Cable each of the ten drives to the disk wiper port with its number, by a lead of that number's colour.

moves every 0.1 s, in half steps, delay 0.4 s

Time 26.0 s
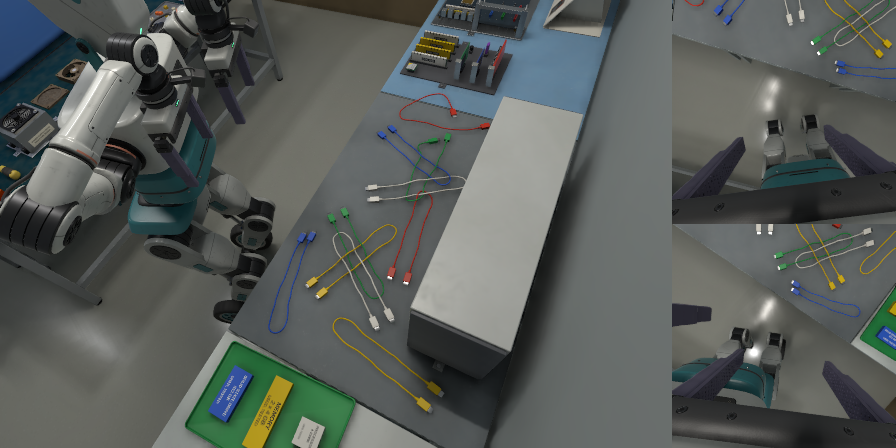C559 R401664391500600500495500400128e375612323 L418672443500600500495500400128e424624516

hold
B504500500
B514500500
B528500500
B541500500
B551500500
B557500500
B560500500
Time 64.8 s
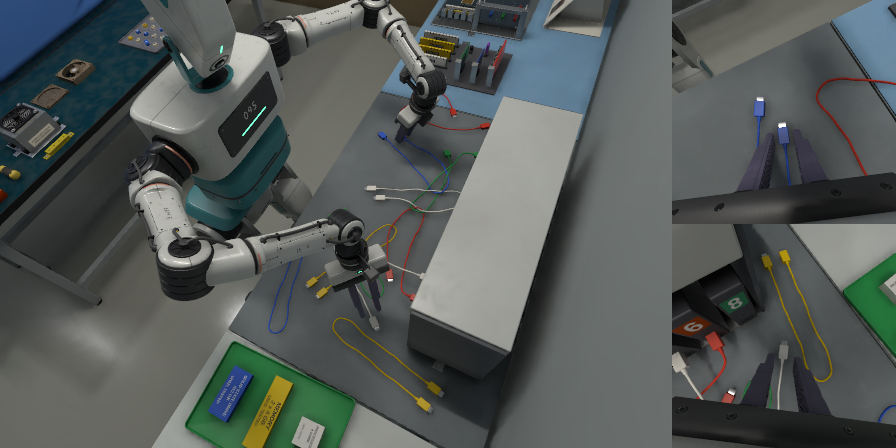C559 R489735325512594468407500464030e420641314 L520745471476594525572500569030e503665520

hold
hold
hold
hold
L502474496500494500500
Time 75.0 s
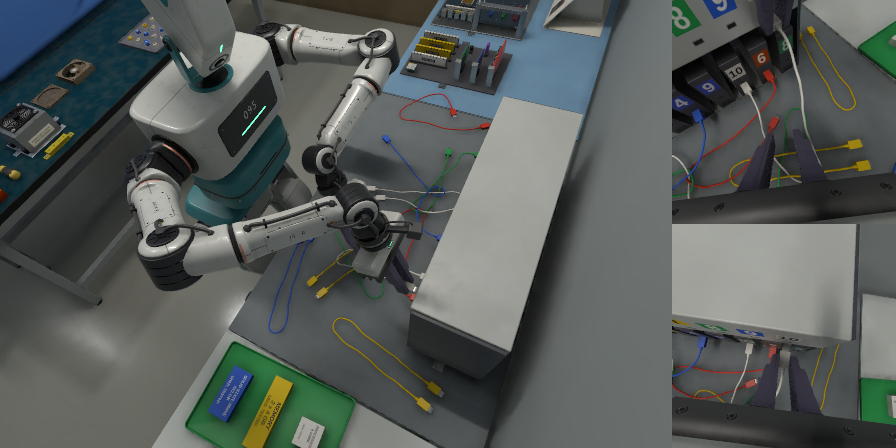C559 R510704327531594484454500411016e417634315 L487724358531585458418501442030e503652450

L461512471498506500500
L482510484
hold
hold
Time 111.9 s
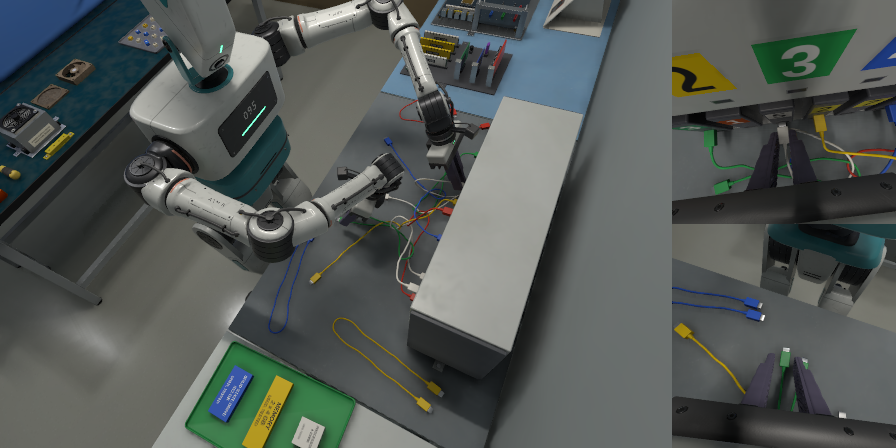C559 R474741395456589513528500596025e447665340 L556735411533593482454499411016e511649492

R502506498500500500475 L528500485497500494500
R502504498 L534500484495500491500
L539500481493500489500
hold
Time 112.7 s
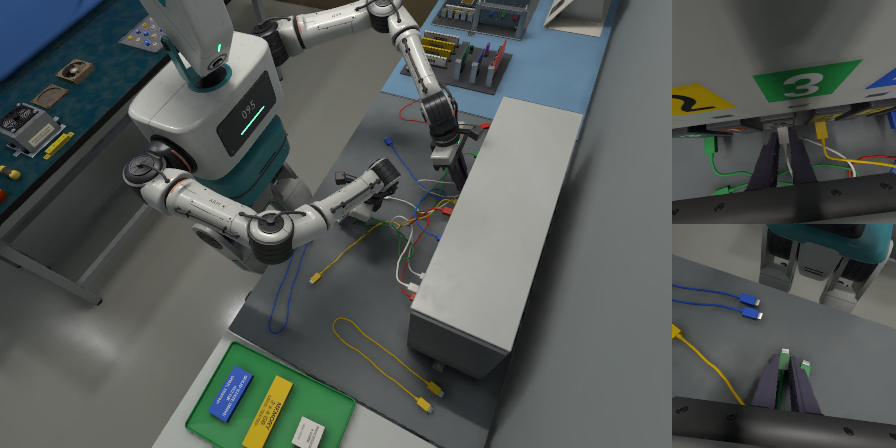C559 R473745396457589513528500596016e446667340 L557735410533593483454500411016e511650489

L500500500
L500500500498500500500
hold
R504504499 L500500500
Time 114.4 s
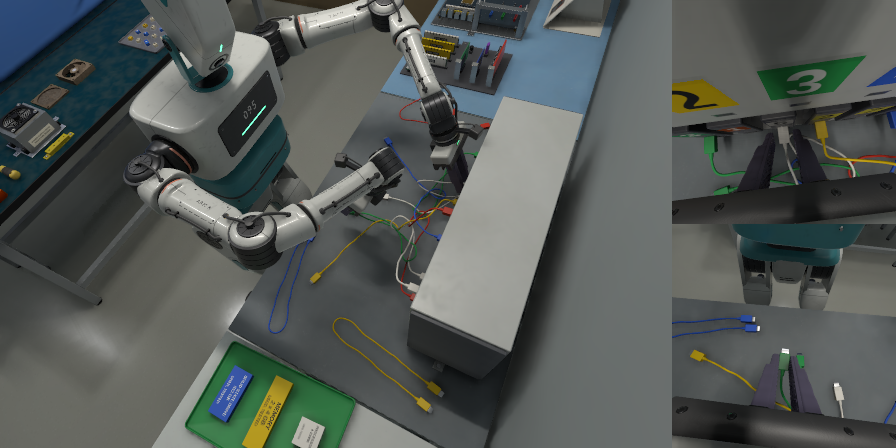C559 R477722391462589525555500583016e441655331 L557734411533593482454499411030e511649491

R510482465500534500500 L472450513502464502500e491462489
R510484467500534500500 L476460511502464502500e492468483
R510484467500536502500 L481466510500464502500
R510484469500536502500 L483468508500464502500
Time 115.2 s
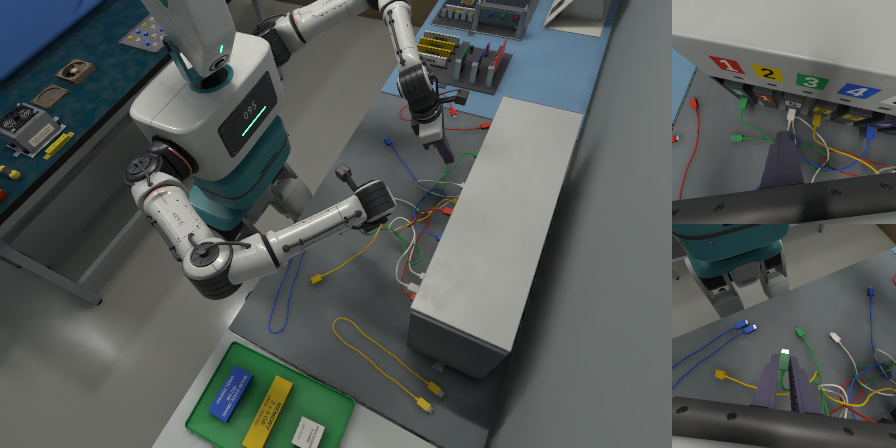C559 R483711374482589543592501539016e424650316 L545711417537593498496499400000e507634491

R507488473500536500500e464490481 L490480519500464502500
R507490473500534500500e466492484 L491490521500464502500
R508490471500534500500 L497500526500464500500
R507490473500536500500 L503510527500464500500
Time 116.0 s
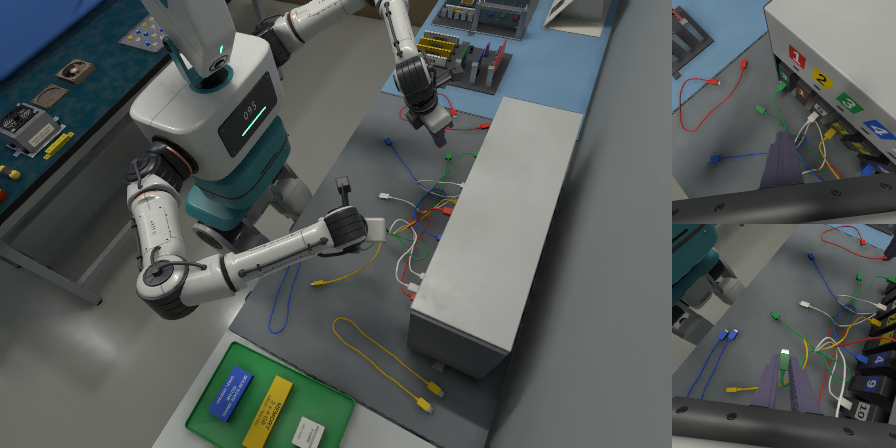C559 R486705361507588546599500485016e409646307 L541703424531593517550499413000e506630486

R507490473500536500500 L515538524500466500500
R507492473500534500500e472488495 L520546531500464500500
R508492471500534500500e476484497 L524552533498466500500
R508492471500536500500 L522550531498474500500
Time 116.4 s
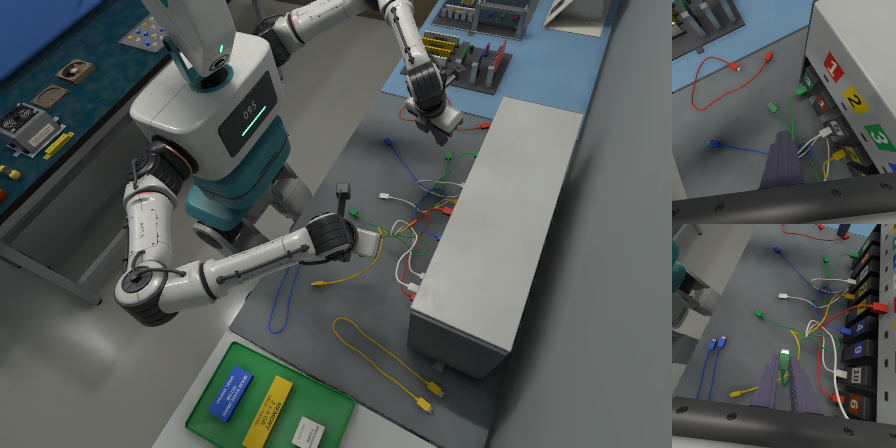C559 R488703355519588543591500459016e402645305 L543709429524594525572500431000e507633484

R510492471500536500500 L517542526500482500500
R508494471500534500500 L508522513500490500500
R508494471500536500500
R508492471500536500500 L500500500
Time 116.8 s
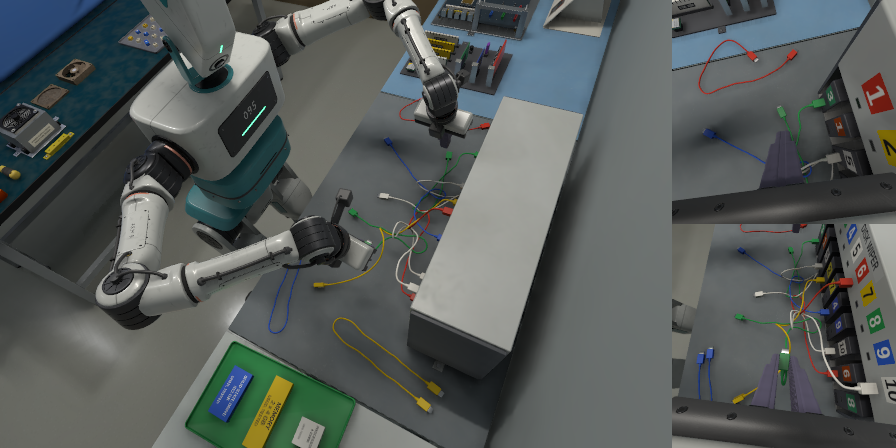C559 R490701349530588536576500435016e396643304 L548719436517594530588500452000e509639484

R508492469500534500500
R508494467500534500500
R510494465500536500500e492484503
R510494465500536500500e494484503
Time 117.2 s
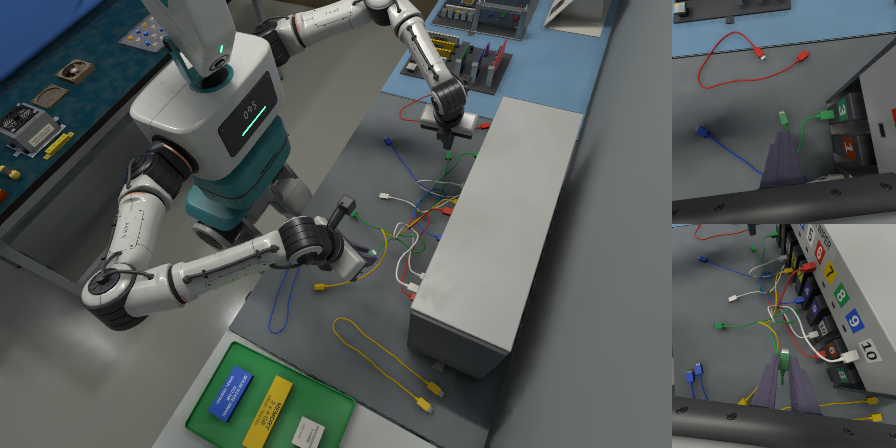C559 R491700342539588527556501417016e392641303 L549723438514594531591500458000e509641484

R511496463498536500500e500488504
R513504461498536500500e505488505
R515512463500534500500
R514526467500534498500
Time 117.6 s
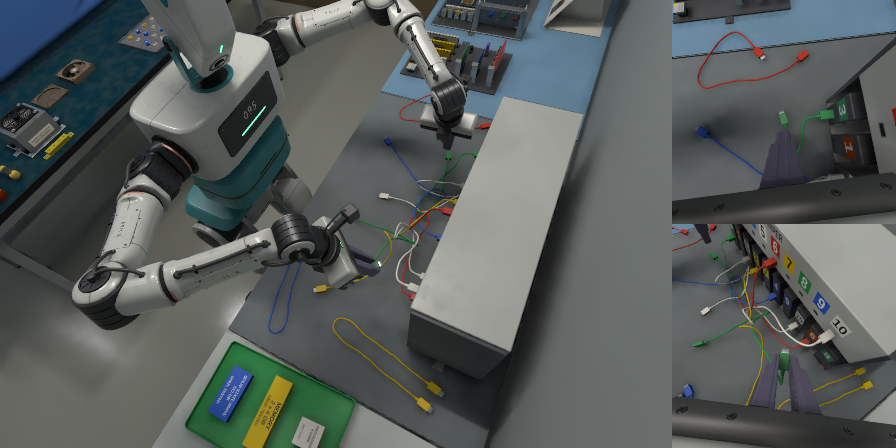C559 R494698335545588516531501405016e391639304 L549723438515594531591500458000e509641484

R513538473498536498500
R512548481500536500500
R513558490500536500500
R513570492500536500500e541504509
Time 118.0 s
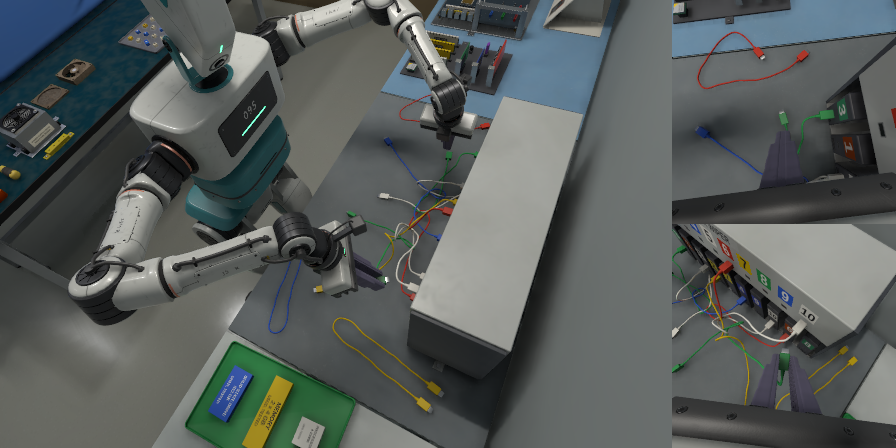C559 R496700327548588503504501400016e392637304 L549723439515594531591500458000e509641484

R515580492500536500500e549508512
R517588490500534498500
R519590490500530498500
R524566487500518500500
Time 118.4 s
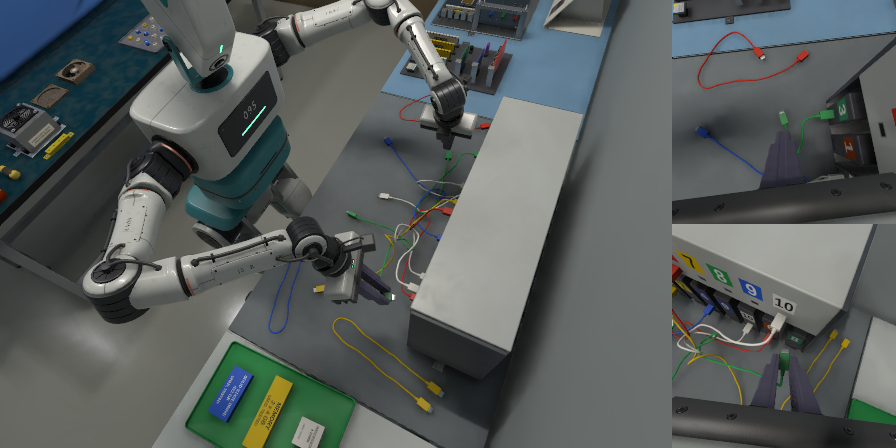C559 R499712323547588489477500403016e400638306 L549723438515594531591500458000e509641484

R524536487
R515514492
hold
hold
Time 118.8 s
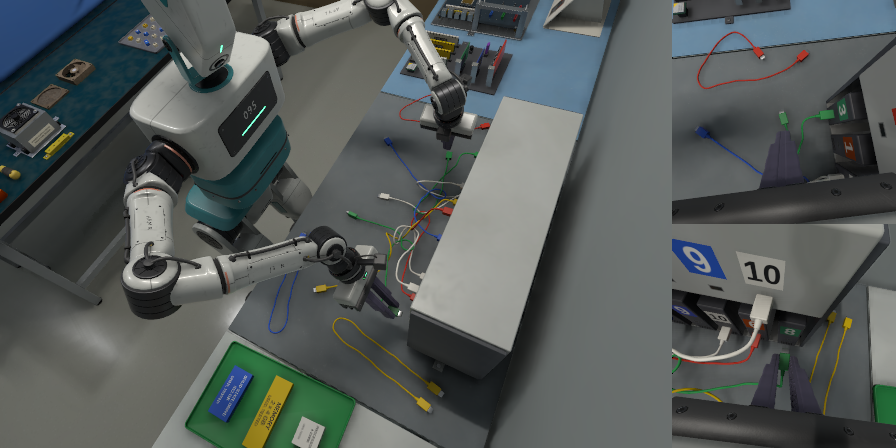C559 R503729321544587479456501410016e409643308 L549723438515594531591500457000e509641484

hold
R506498497
R513498494502500502500
R513500494
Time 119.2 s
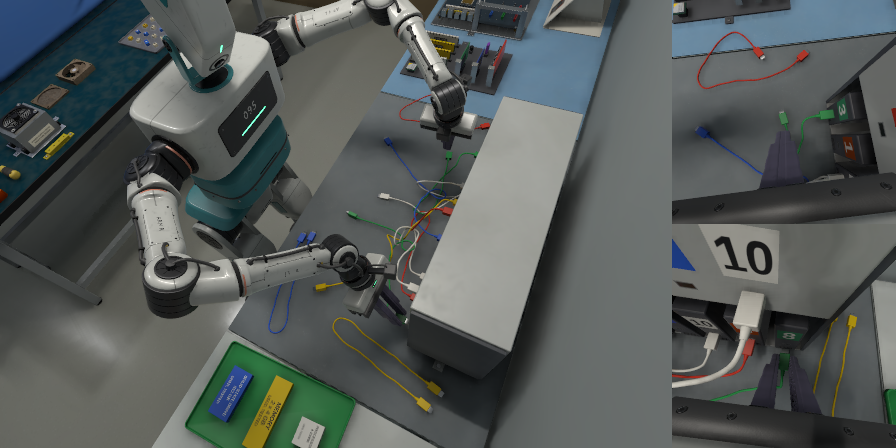C559 R506734319543588478454500411016e413646309 L549723438515594531591500457000e509641484

R511500495
R513498494
R517500490498500498500e507496505
R524500489497500494500
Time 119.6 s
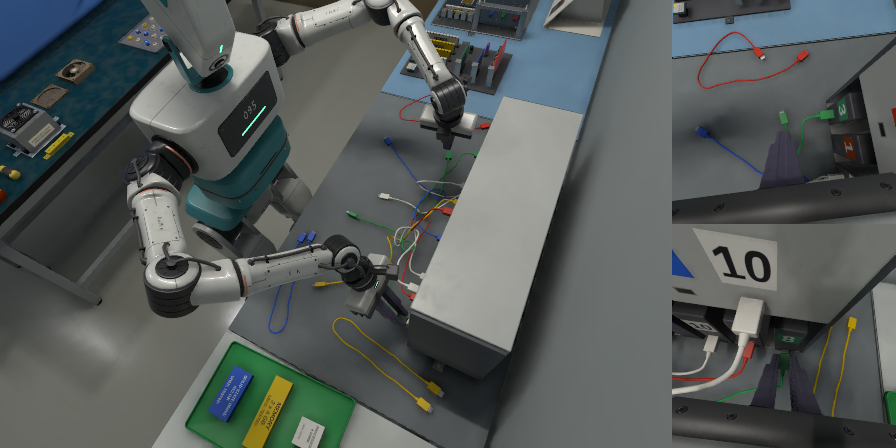C559 R508734318542588479454501411016e414646309 L549723438515594531591500458000e509641484

R528500485
R534500482495500491500
R539500481495500489500
R534498482495498489500
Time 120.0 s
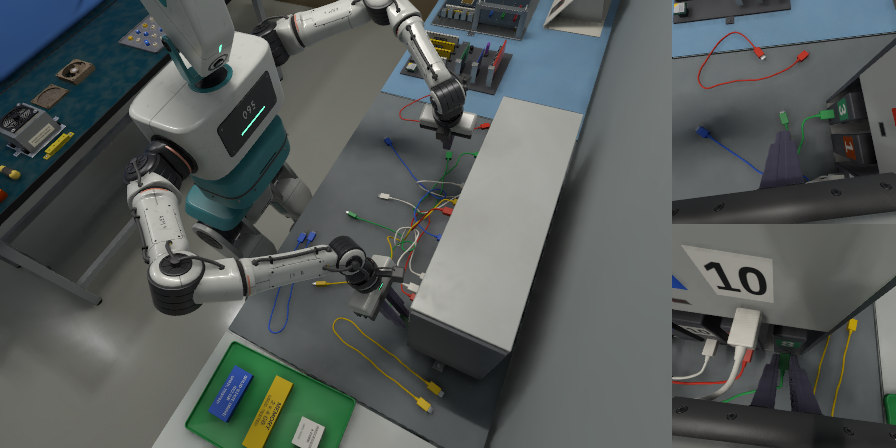C559 R509734318541589479454500411016e415646310 L549723439515594531591500457000e509641484

R532498484 L504504499
R524498489497500492500
R515498494499500494500
R506498497500500496500
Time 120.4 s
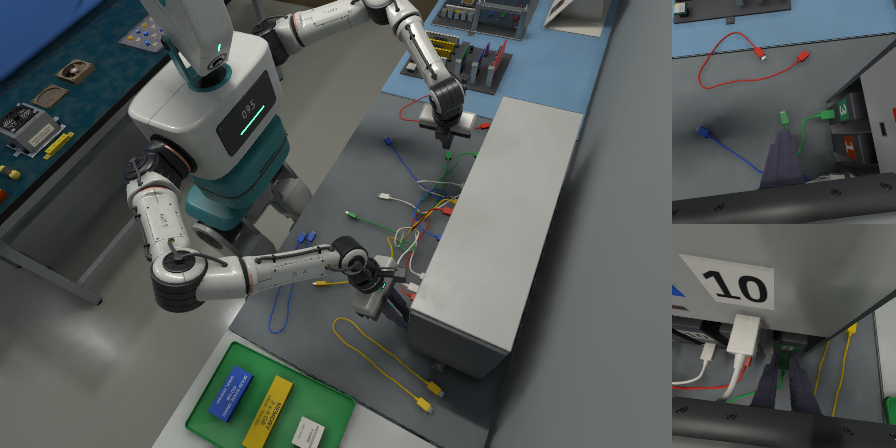C559 R510734317541588478453500412016e416646311 L549723439515594531590499457000e509641484

R502498498500500498500
R502500500 L500500498
hold
hold
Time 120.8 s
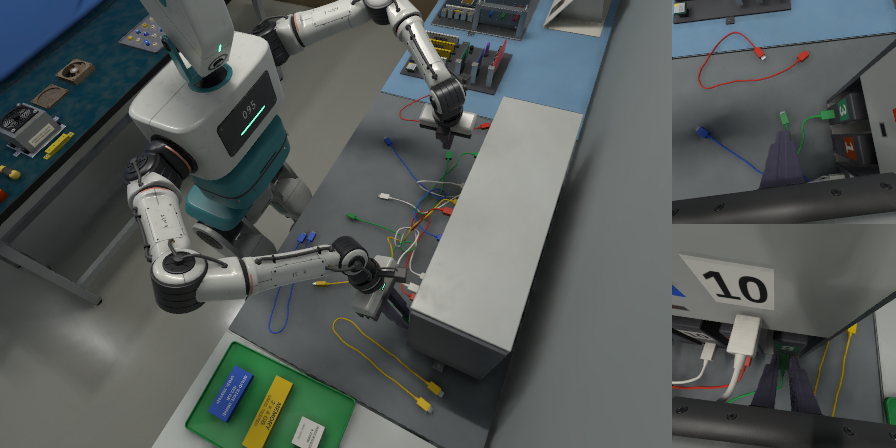C559 R510734317541588478454500411016e416646310 L549723439515594531591500458000e510641484

hold
hold
R500500500500500498514 L505524509
L508548515
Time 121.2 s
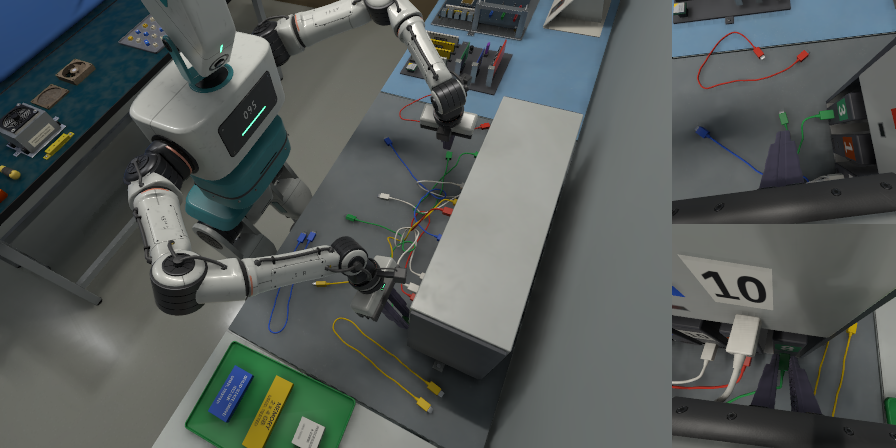C559 R510734317542588479454500411016e415646310 L549723438515594531591500458000e510641484

L508554519
L506544515
L503526508e500504504
R498496500
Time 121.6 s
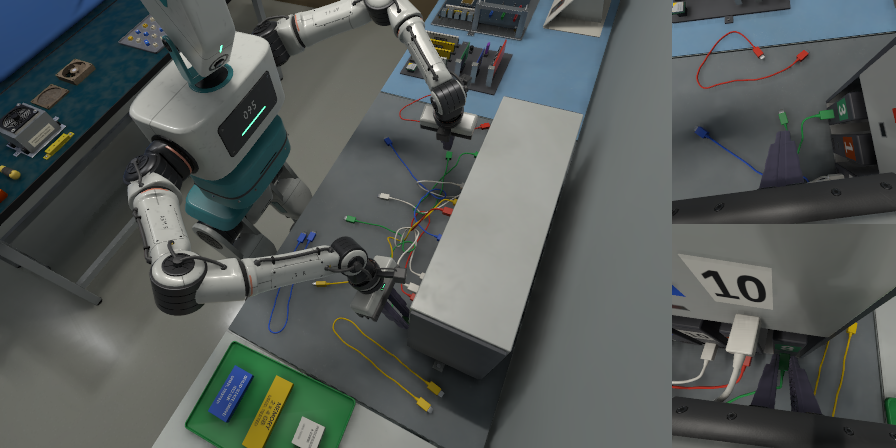C559 R510734317542588479454501411016e415646310 L550725439515594531590500457000e510642484

R489478505
R476456513e478472495
R466432518500500502500e466460494
R457418523e458454495
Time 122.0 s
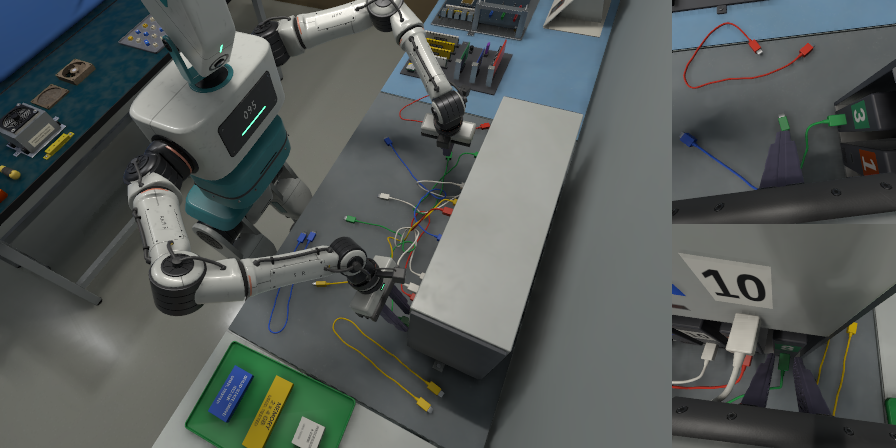C559 R510734317542588479454501411030e415647310 L551735442514594531591500458000e511646485

R453412524502500502500e452456494
R449412524501500504500e454460496
R443418517501500504500e450466496
R434426510501500504500e442474495
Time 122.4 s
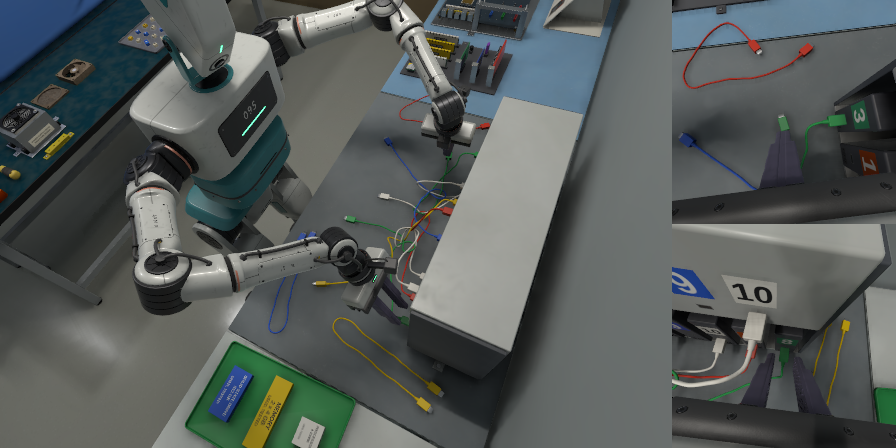C559 R504722320542588478454501411030e407638309 L551735442515594531591500458000e511646485

R420444494503500506500
R410462479503500506500
R407482466503500506500
R406496458503500508500
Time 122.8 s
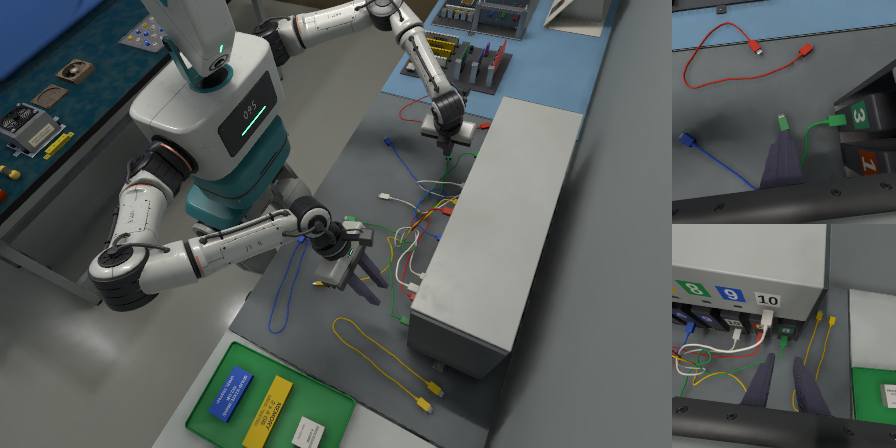C559 R494705325541589479454501411030e399632308 L551735442515594531591500458000e511645485

R405500456503500508500
R403502456503500506500
R403502456503500506500
R405502456501500506500
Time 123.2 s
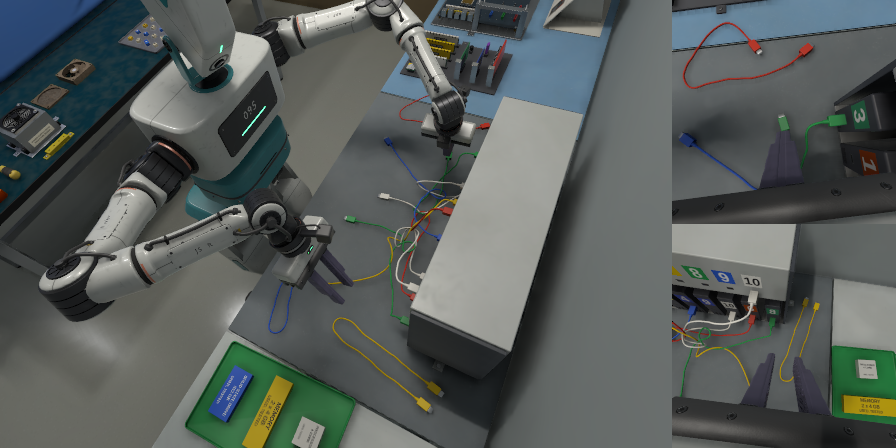C559 R472696320537591481454501411030e375636303 L551735442515594531591500458000e511645485

R405502454501500506500
R405502454501502506500
R405500456
R408502459500500504500e450576530
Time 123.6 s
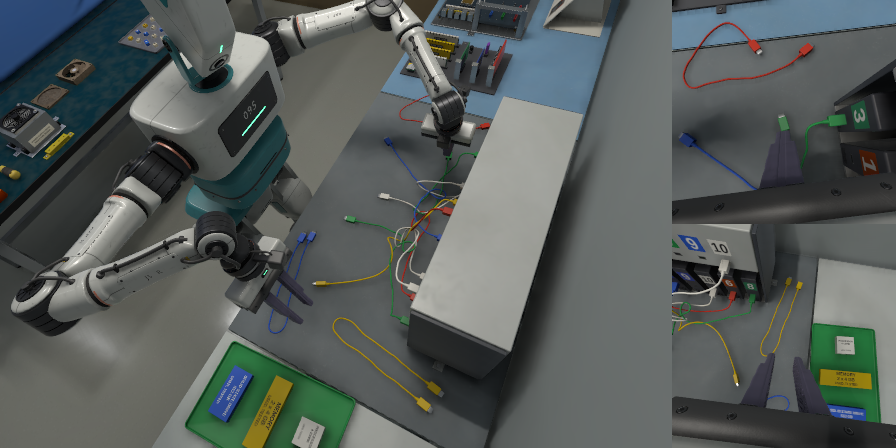C559 R451696310534593483454501411030e355651304 L551735442515594531591500458000e511645485

R426502465
R447502473501500504500
R471502486
hold
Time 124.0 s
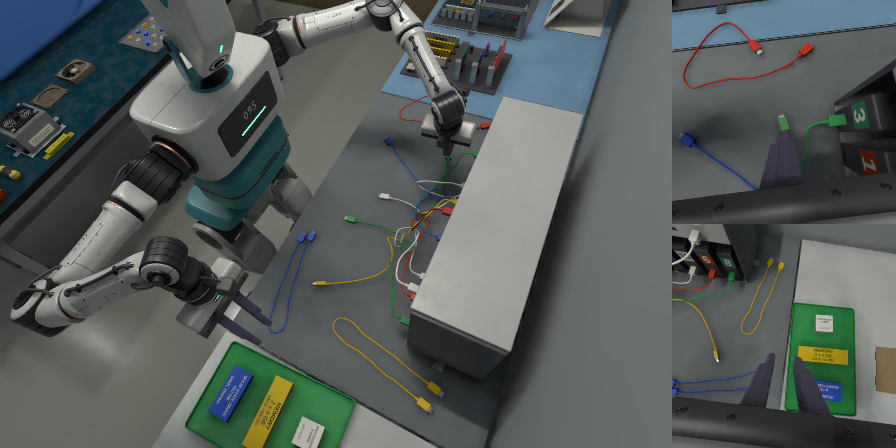C559 R431696300532593484453500412030e340667310 L551735442515594531591500458000e511646485

hold
L503520506500504500500
R498500500 L506538515500508500500
L511534524
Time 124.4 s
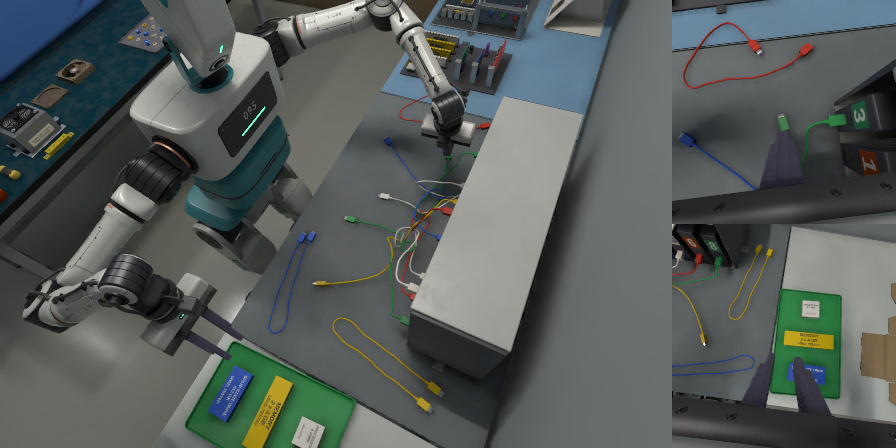C559 R421696296531594485454500411030e337673312 L551735442515594531591500458000e511646485

R500500500 L513518526500504500533
L508508517
hold
hold
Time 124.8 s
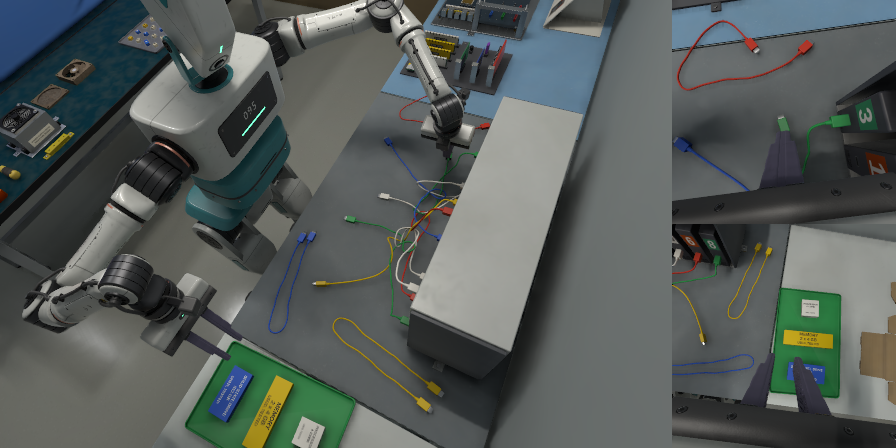C559 R421696296530594484454500411030e337673312 L552740444516594531589500454000e511648487

hold
hold
L500502500
L500514500
